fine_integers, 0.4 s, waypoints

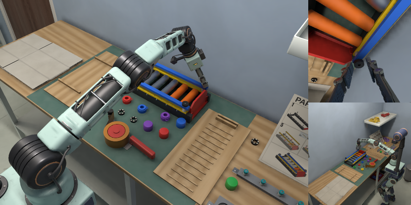R 817 -71 125, 34 -31 -89, 69 73 1, 40. Base. Camera -100 -461 924, 57 42 -70, 61 -79 2
81721,-7125,12463,9965,24962,-2324,3989,0,0,0

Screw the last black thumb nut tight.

81487,-7646,13130,-259,27815,-2401,3991,0,25,0
